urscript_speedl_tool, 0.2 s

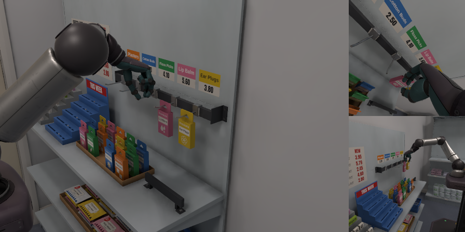R -101 333 1007, 24 95 -17, 81 -10 58, 14, tips 15 33 124, 24 61 125, 6 61 125, -10 41 65, -22 39 59. Base. Camera 642, 0 37 93, 100 -1 0

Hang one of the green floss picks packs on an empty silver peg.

speedl(in_tool([0.173, -0.124, 0.019, 0.06, 0.01, -0.06]), a=5)
rq_move(218)
set_thumb([0.000, 0.000, 0.000])
set_index([0.000, 0.000, 0.000])
set_middle([0.000, 0.000, 0.000])
set_ring([0.000, -0.005, 0.003])
set_little([0.000, 0.000, 0.000])
set_base([0.000, 0.000, 0.00])
